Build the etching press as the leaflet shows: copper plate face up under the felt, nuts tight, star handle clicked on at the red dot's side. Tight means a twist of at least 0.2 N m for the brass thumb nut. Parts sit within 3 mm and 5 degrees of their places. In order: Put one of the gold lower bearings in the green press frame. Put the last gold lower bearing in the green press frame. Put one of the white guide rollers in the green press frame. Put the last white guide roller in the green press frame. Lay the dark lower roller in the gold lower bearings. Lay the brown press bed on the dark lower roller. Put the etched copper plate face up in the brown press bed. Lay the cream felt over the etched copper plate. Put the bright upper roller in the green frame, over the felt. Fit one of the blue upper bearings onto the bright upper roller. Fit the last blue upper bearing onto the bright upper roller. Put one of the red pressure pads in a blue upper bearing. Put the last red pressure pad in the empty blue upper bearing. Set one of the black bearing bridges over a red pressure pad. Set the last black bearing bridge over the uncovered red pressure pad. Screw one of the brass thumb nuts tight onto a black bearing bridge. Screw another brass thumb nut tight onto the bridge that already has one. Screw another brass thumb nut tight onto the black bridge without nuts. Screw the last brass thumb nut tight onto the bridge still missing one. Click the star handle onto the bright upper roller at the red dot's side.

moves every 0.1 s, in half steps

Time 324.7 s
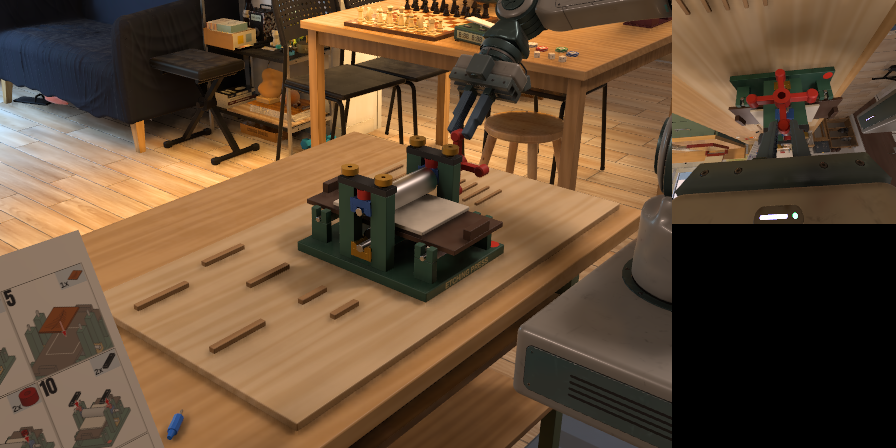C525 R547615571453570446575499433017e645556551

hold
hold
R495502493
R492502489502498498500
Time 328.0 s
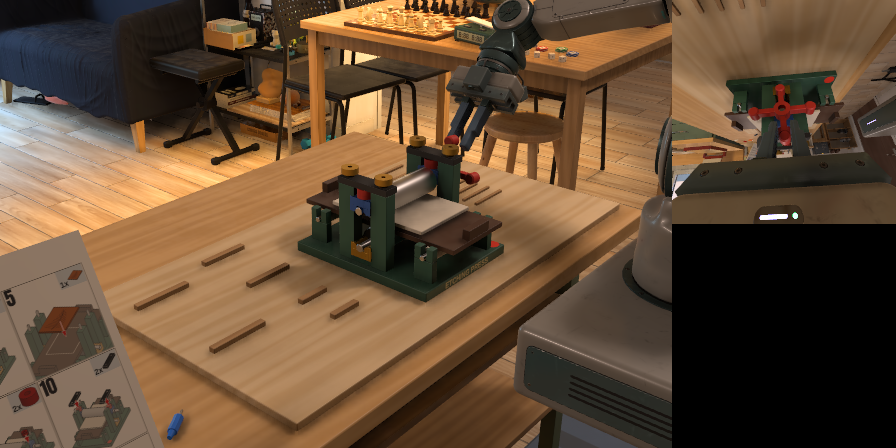C525 R547622569454571446575498434014e644557552

R500566500e500530510
R493542493
R492522491
R492510491
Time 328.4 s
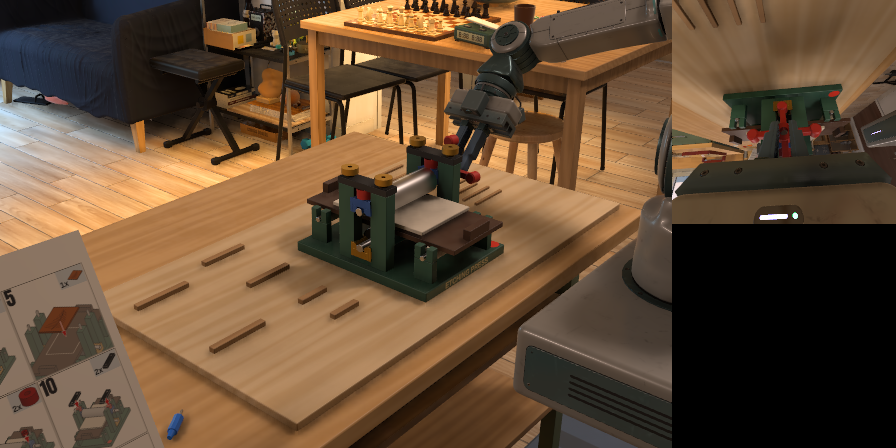C525 R546629568454571447575499434014e644563553

R492502491
R492500491
R493500493
R492502491
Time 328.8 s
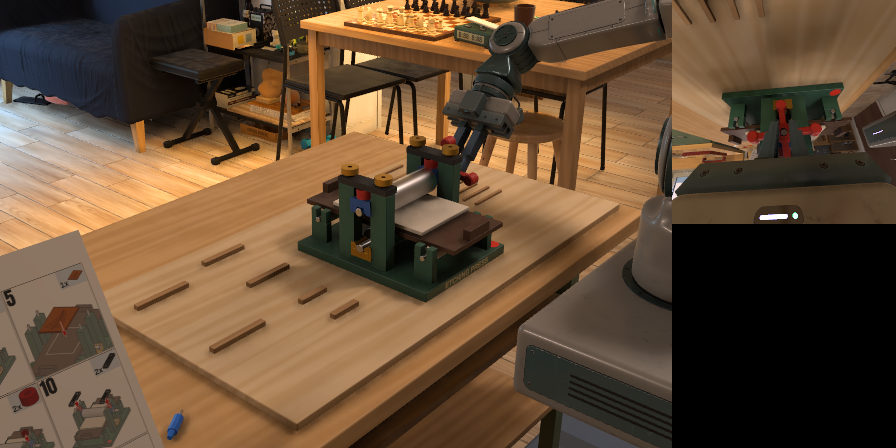C525 R545629568454571447575499434014e644562553

R490502490
R490502490
R490502490498500500500
hold
R490502488
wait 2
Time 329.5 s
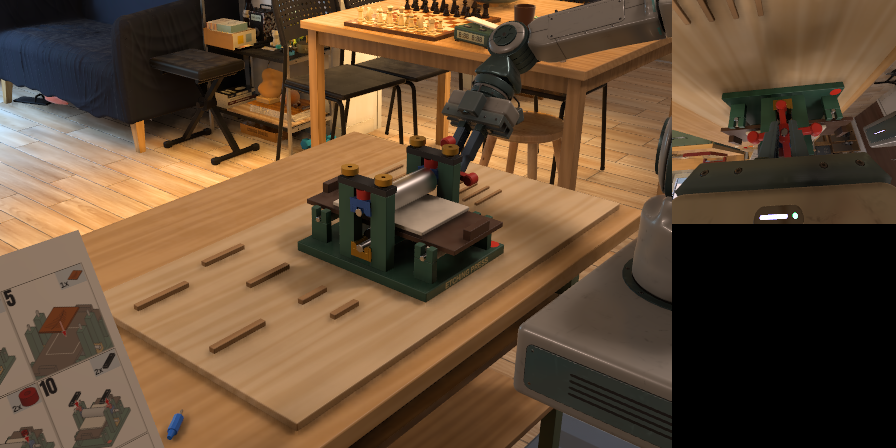C525 R545629567454572447574499433014e643561553

R502496502
R512484512498498500516
R515460514
R510438509
